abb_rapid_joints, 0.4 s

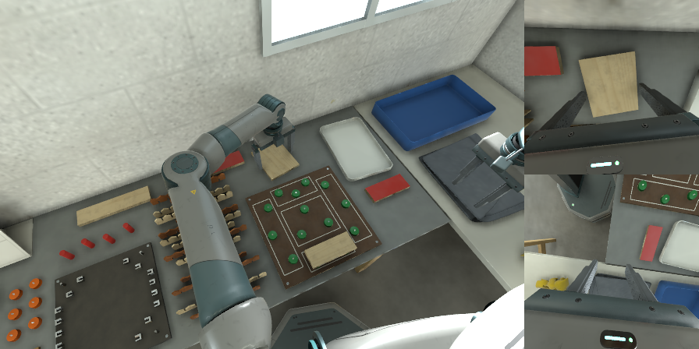R joints 101 72 -83 135 -75 100 -41, 405 -358 217, 0 0 -100, 97 26 0, 66. L joints 86 21 -97 70 91 -76 -107, 734 109 32, 3 -7 -100, 40 -91 8, 128. Torso joints 722. Base. Camera 134 222 880, 53 -5 -85, -14 -99 -3
T_ROB_R: MoveAbsJ [100.8,72.5,-82.8,134.8,-75.3,100.1,-41.4], vmax, fine, tool0;
T_ROB_R: g_MoveTo 66.3;
T_ROB_L: MoveAbsJ [86.4,20.6,-97.4,70.0,90.9,-76.4,-106.8], vmax, fine, tool0;
T_ROB_L: g_MoveTo 128.0;
Set_torso [722.2];
Set_base [0.0,0.0,0.0];

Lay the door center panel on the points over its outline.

T_ROB_L: MoveAbsJ [85.7,20.5,-97.5,69.7,90.4,-75.8,-106.9], vmax, fine, tool0;
Set_base [0.1,0.1,0.0];
